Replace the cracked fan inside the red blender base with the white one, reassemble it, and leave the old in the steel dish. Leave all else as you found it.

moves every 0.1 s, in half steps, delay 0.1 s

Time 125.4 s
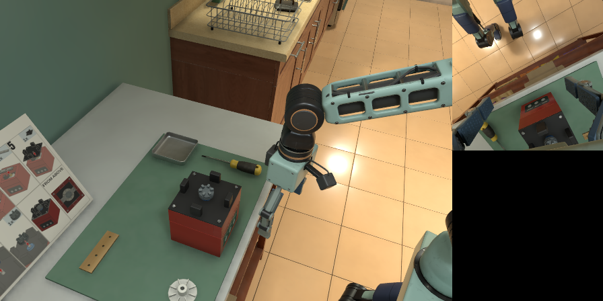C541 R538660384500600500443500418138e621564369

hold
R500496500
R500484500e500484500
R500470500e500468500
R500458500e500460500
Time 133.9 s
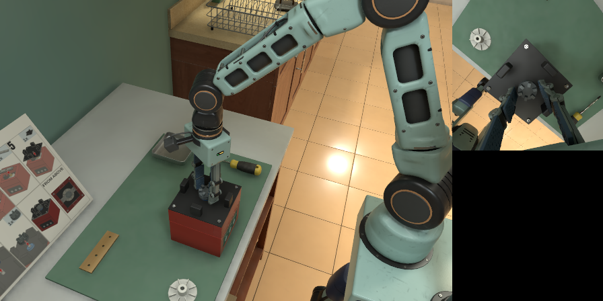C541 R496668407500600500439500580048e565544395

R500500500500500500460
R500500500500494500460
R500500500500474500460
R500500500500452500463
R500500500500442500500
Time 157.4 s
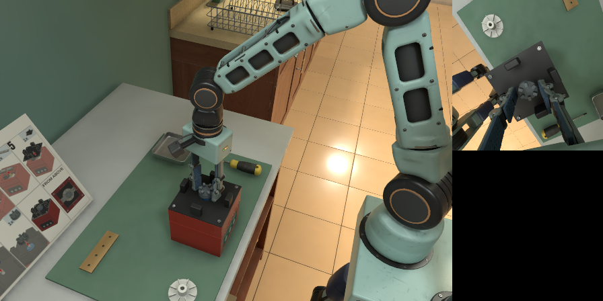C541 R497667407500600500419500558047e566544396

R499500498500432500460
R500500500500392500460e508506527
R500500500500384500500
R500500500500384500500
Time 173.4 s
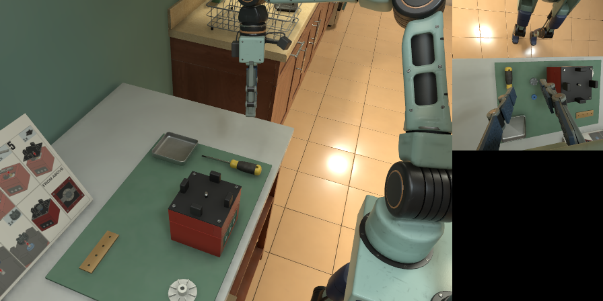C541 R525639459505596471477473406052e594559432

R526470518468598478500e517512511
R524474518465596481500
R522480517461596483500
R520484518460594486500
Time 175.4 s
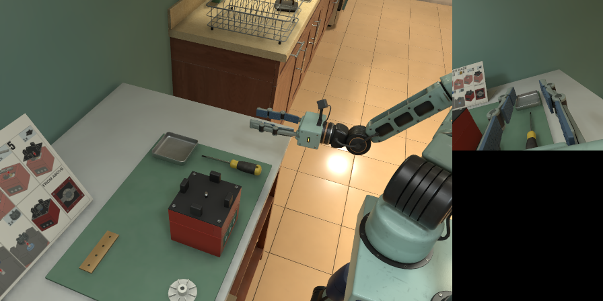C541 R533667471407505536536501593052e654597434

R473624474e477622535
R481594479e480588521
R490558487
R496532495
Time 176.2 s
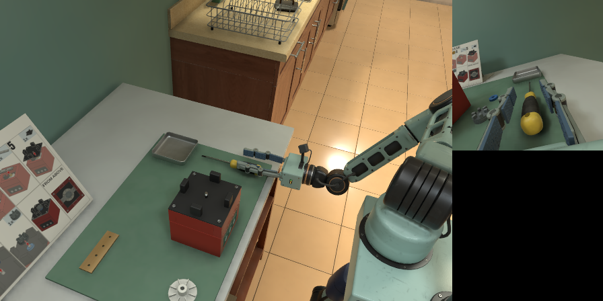C541 R526698465407506536536500593052e649628443

hold
R501502497500502500500
R500506496
R500518496
R499528498
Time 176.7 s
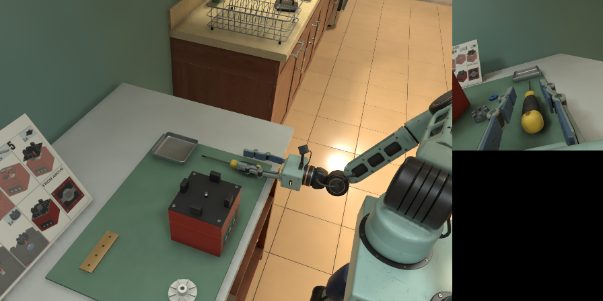C541 R526699465407506537537500593052e649629443

R500526500
R501520502
R500510500
hold
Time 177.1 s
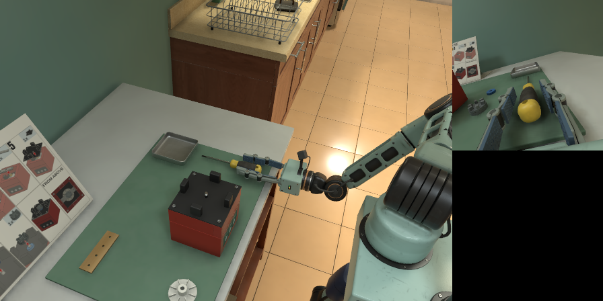C541 R526704465407506537537500593052e648633443

R500500500
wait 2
R500504500
R500508500
R500508500
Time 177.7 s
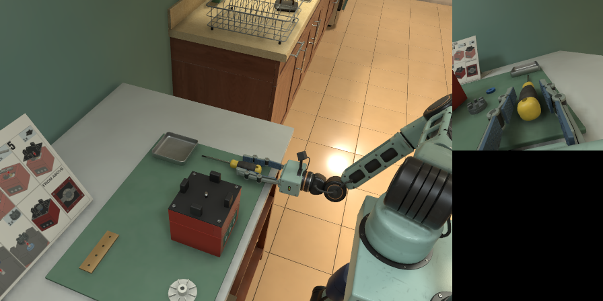C541 R526705465407506537537500593052e648634443

R500508500
R500508500
R500506500
R500506500
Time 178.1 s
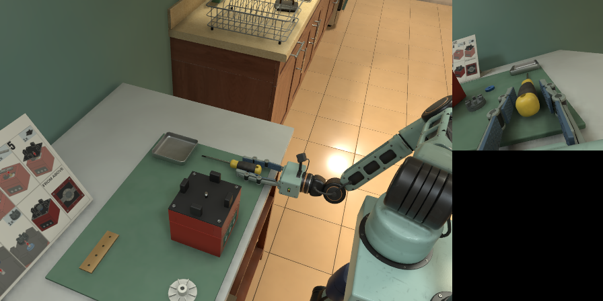C541 R526706465407506537537500593052e647635443

R500510500
R500500500
hold
hold
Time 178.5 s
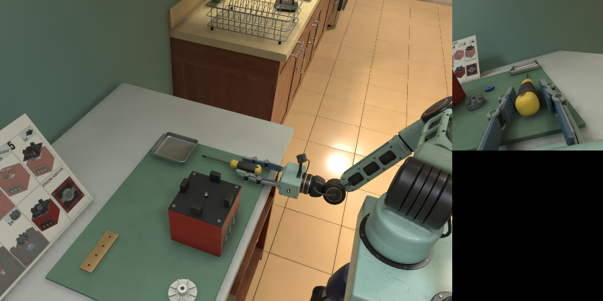C541 R526706465407505537537500593052e647636444

hold
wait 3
R500500500500500500460
R500498500500500500460
R500498500500500500460
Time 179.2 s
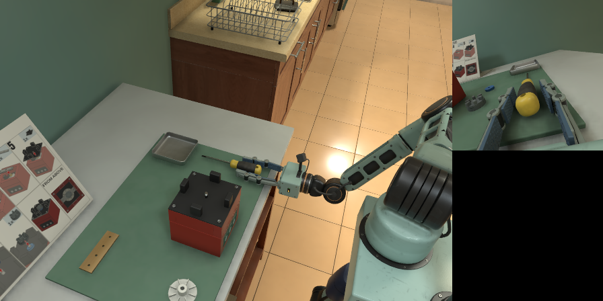C541 R526706465407506537537500593052e647635444

R500500500500500500460
R500500500500500500467
hold
hold
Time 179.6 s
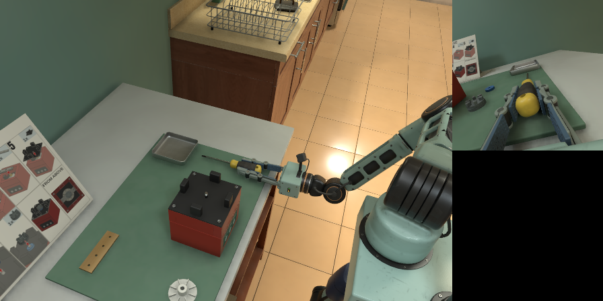C541 R526706465407506537537500593032e647635444

R500496500
R500492500
R500486500
R500484500
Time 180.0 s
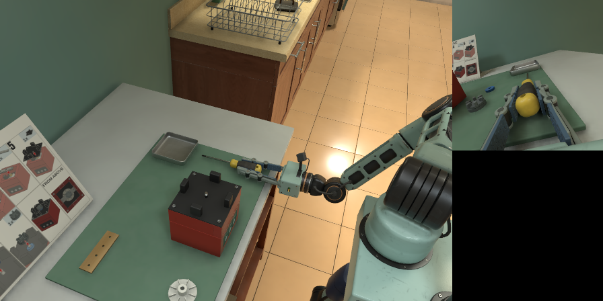C541 R526705465407506537537500593032e647634444

R500486500
R500490500
R500494500
hold
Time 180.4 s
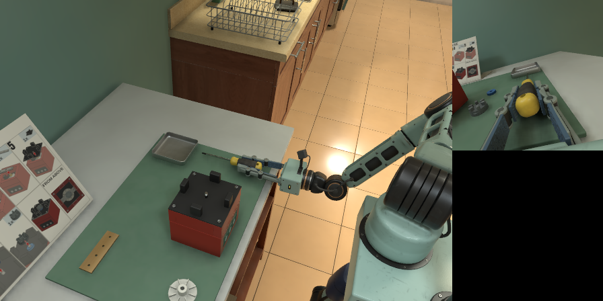C541 R526703465407506537537500593032e648632443

hold
R500478504493492494500
R495452510488484485500e490394508
R487426511498470468500e495352493
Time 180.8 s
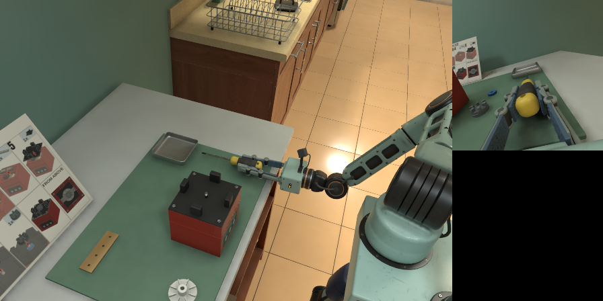C541 R526701465407508535535502594031e648628444

R482408509515456456500e484330476
R484402504524452452500e452314469
R478398493528452455500e412310461
R472396483527452459500e389322447
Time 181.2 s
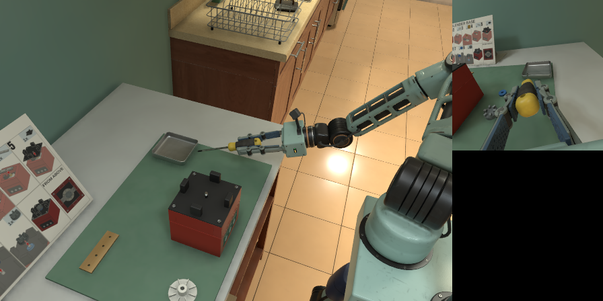C541 R523682467407536509505488599031e642591440

R468390467523450461500e383344425
R463384450519450460500e376364407
R456384438511458457500e368384393
R449384425503466454500e378412391
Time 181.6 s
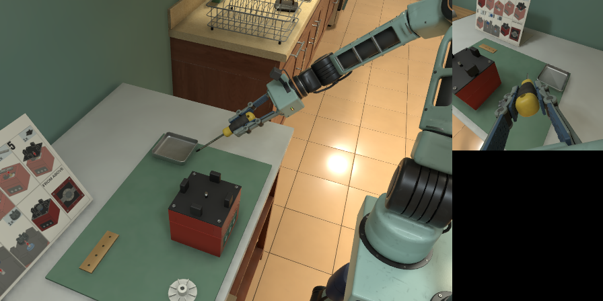C541 R517658461424564486463476590031e616555424

R442390413501476448500e394440400
R436400407502488444500e413466425
R431424405508494443500e421488458
R427456411519498443500e422508498
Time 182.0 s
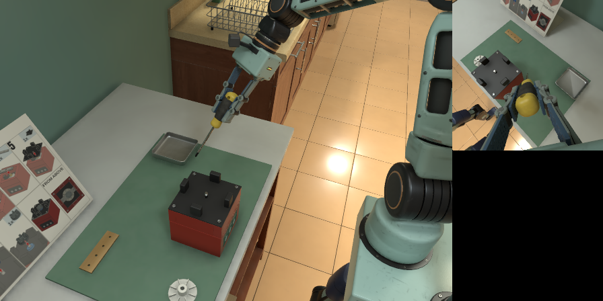C541 R504634443459588477441493580031e592541402

R430484426527500449500e418522521
R451512457530502462500e423524517
R473530480524502478500
R492526495512500491500
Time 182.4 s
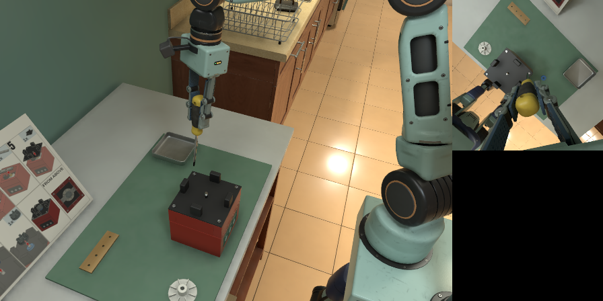C541 R490630428496600495440501580031e575544403

R501514502
R501506502
hold
hold
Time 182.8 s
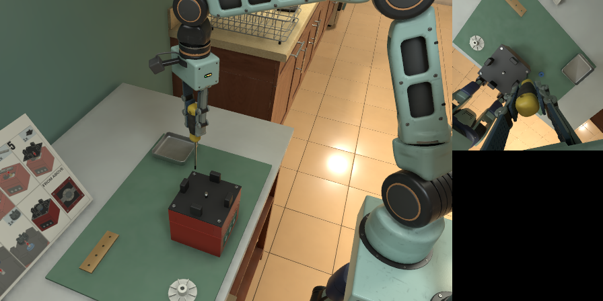C541 R489634427500600500440500580031e572545404

hold
R499502498
R497504497
R496508495500496500500
R497510497500484500500
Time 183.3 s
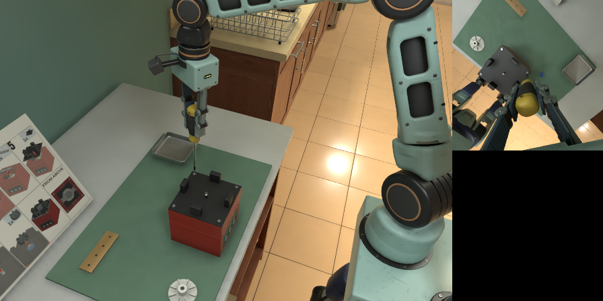C541 R488634427500600500440500580031e571545404

R500508500500472500500
R500508500500468500500
R500510500500468500500
R500510500500468500500
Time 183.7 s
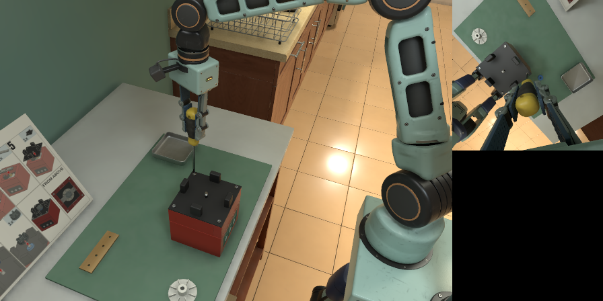C541 R488636426500600500427500568031e571546405

R500508500500464500500
R500508500500454500500
R500510500498444501500
R500510500498440501500
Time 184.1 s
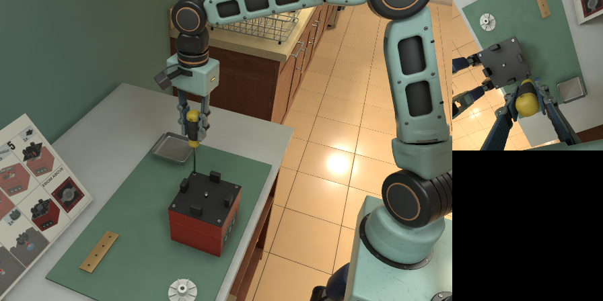C541 R488637426500600501410500544031e571547407

R500510500500436500500
R500510500500422500500
R500510500500410500500
R500508500497406499500
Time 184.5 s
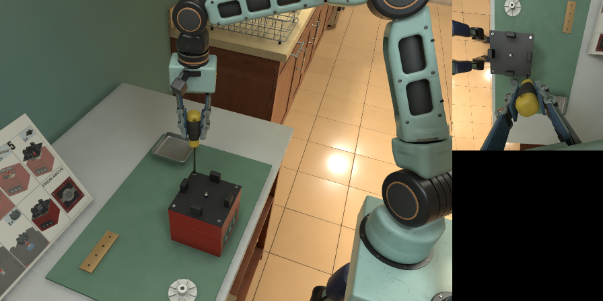C541 R488637426500600501400500494031e572548410

R500508500497406499500
R502510499498406501500
R502510499500406500500
R502508499499406498500
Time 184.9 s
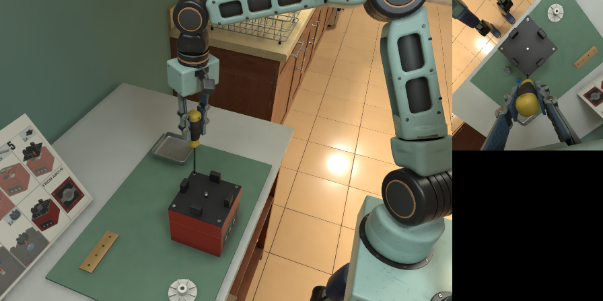C541 R488637426500600501429500430031e573550414

R501510502499406498500
R501510502497406499500
R503510501497406499500
R503510501499406498500
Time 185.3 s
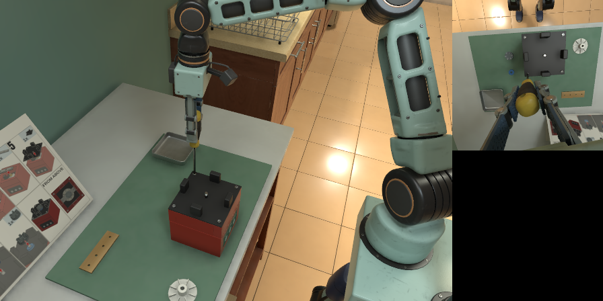C541 R488637426500600501492501400031e574553420

R503508501500406500500
R501510502499406498500
R501510502499406498500
R501510502499406498500
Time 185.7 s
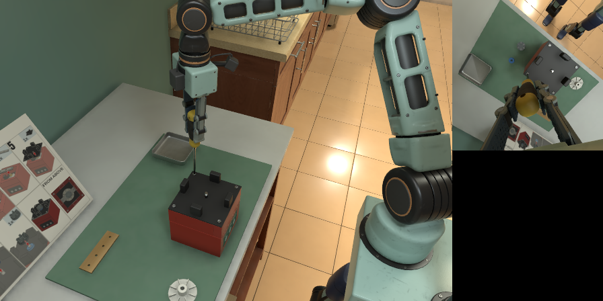C541 R488637426499600501559501419031e575557425

R501508502500416500500
R501508502500444500500
R501510502499474498500
R501510502499490498500
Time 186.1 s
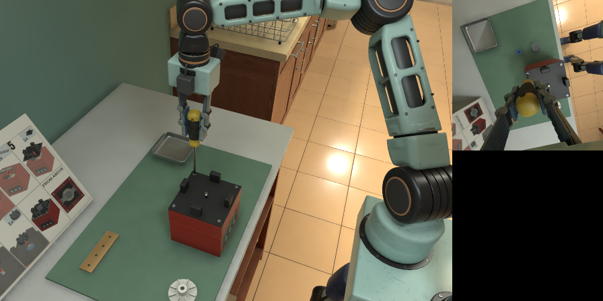C541 R488637426500600500594501465031e576562430

hold
hold
R501496502
R501484502500504500500
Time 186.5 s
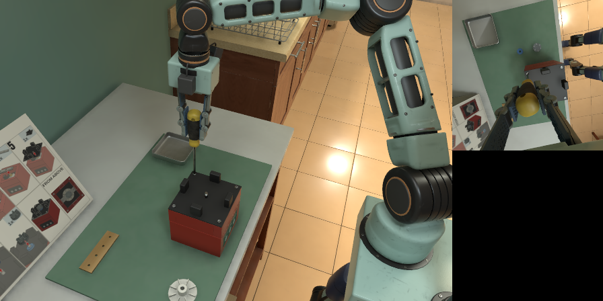C541 R488637426500600500595500470031e575562431

R500480500500514500500
R500482496500530500500e498490490
R496480491500564500500e495478476
R493476483500594500500e493466460
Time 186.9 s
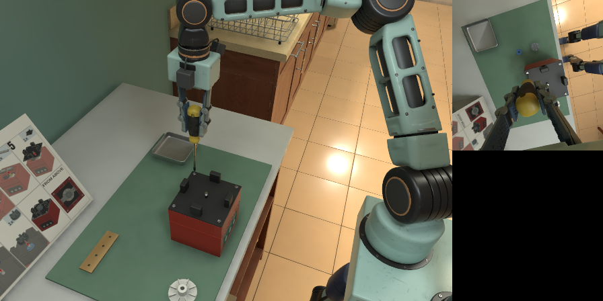C541 R488634426500600500591500459031e576560429

R492474475500606500500e489462451
R491476471500608500500e489464449
R488478470500608500500e489468449
R488482470500608500500e487474451
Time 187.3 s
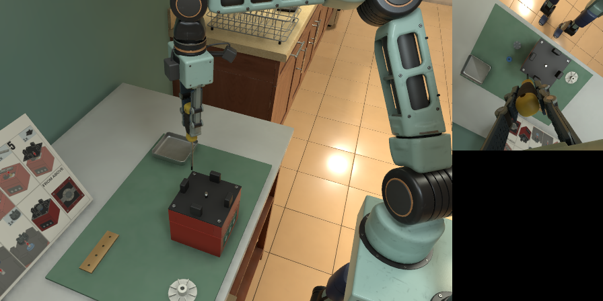C541 R487629421500600500537500407031e574553419

R490484468500610500500e488476453
R489488466498610501500e489480455
R489490466498608501500e488482458
R487494466500608500500e487486460
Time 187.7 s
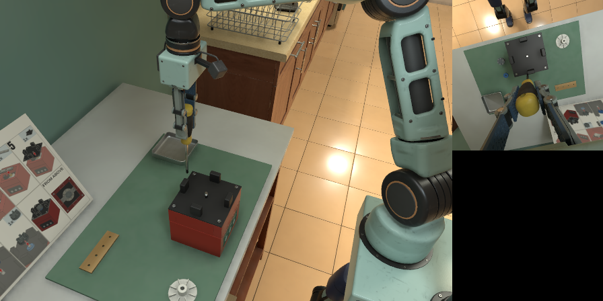C541 R484625414500600500456500410031e571547408

R487498466500608500500e486488465
R489502466500608500500e487490466
R490506468500608500500e488492468
R490512469500610500500e489494472
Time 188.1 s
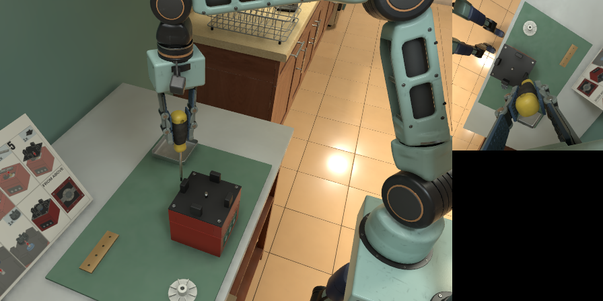C541 R481625407500600500404500471031e568545400

R490520474500610500500e489496477
R491526478498606501500e489498478
R494530485498598501500e491498482
R499530492500580500500e493498488
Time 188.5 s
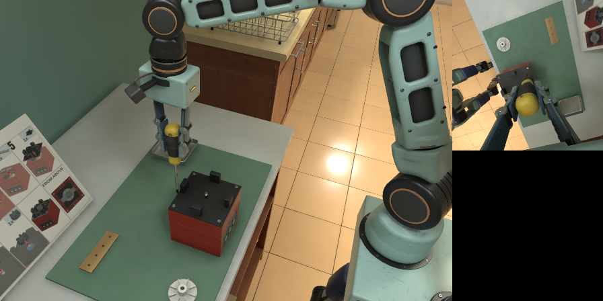C541 R479629401500600500414500551031e565544395

R499522496500548500500
R499514498501516502500
hold
R500500500500500500500
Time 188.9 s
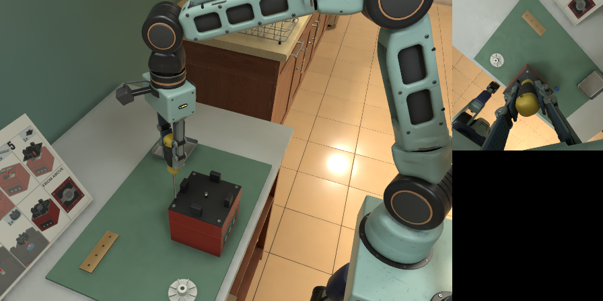C541 R479634400500600500440500580031e564544393

hold
hold
R499500498
R496504495
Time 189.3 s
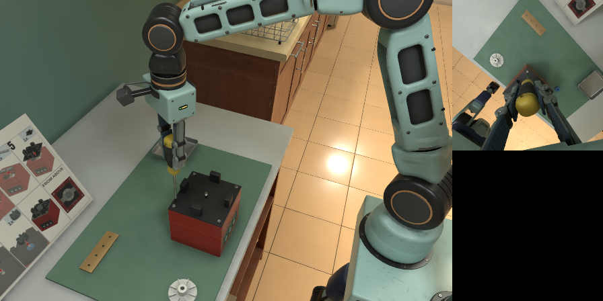C541 R479634400500600500440500580031e564544393

R492508495500498500500
R492510497500486500500
R497508499500474500500
R500508500500470500500
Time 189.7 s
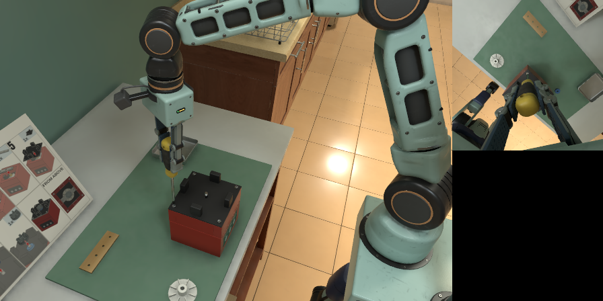C541 R477636399500600500436500577031e562545394

R500510500500468500500
R500510500500468500500
R500510500500466500500
R500510500500456500500
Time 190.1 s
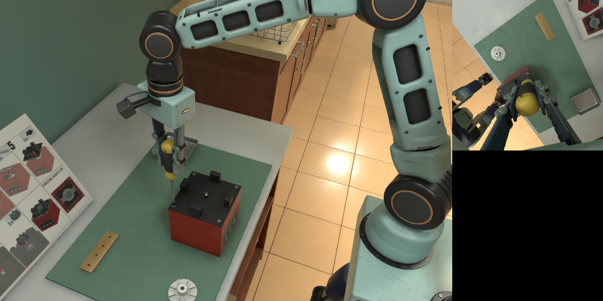C541 R477637399500600500422500562031e562545395

R503508501500446500500
R503508501500442500500
R500508500500440500500
R500508500499426498500
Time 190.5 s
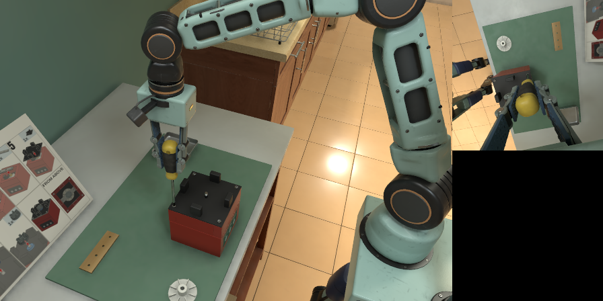C541 R478637399499600500403499525031e563546397

R501510502499412498500
R503510501500406500500
R503510501500408500500
R501508502499406498500
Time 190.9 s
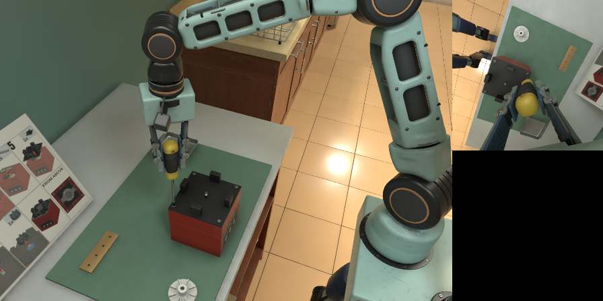C541 R478637399499600500407499464031e563547400

R501510502499406498500
R503510501500406500500
R503510503500406500500
R501510504499406498500
